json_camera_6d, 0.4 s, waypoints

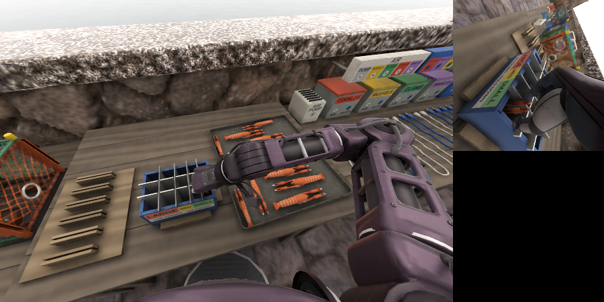R -61 106 439, -12 33 94, -97 17 -19, 19, tips 13 17 105, 13 62 106, 6 37 61, -9 34 54, -18 33 49. Base. Head -1 50. Camera 522, 0 -64 -77
{"arm": {"position": [-0.061, 0.106, 0.439], "rotation": [0.226, 0.927, -0.298, -0.966, 0.175, -0.189], "gripper": 0.019, "thumb": [0.013, 0.017, 0.105], "index": [0.013, 0.062, 0.106], "middle": [0.006, 0.037, 0.061], "ring": [-0.009, 0.034, 0.054], "little": [-0.018, 0.033, 0.049]}, "base": [0.000, 0.000, 0.000], "head": [-0.026, 0.872]}

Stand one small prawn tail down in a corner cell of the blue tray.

{"arm": {"position": [-0.063, 0.064, 0.404], "rotation": [0.226, 0.927, -0.298, -0.966, 0.175, -0.189], "gripper": 0.019, "thumb": [0.013, 0.018, 0.105], "index": [0.013, 0.061, 0.106], "middle": [0.006, 0.037, 0.062], "ring": [-0.009, 0.034, 0.055], "little": [-0.018, 0.033, 0.050]}, "base": [0.000, 0.000, 0.000], "head": [-0.026, 0.872]}
